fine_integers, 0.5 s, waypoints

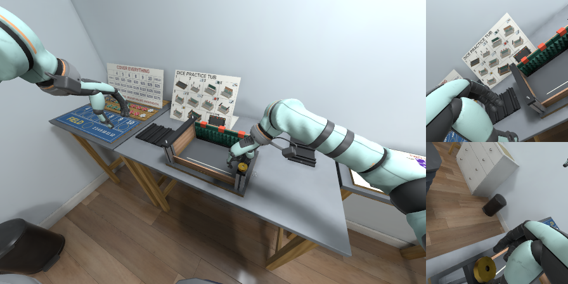R 469 7 148, 0 0 -100, -22 98 0, 23, tips 0 14 103, 12 64 105, 5 36 62. L 431 332 322, 0 0 -100, -100 0 0, 40, tips 13 -13 105, 20 -65 106, 6 -66 106. Base. Camera 172 20 516, 72 17 -67, 20 -98 -3
46850,673,14778,-3434,31216,28,2326,-10,1429,10268,1238,6414,10548,536,3616,6214,43084,33211,32154,22160,-22218,26,4033,1280,-1284,10484,1974,-6542,10556,573,-6611,10571,0,0,0

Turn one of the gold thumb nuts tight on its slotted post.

44896,2026,14734,-4596,31046,9,1987,1801,1255,10497,1231,6401,10550,536,3619,6228,42958,33137,32244,22165,-22219,48,4057,1293,-1262,10484,1971,-6548,10553,577,-6616,10567,-23,-4,1
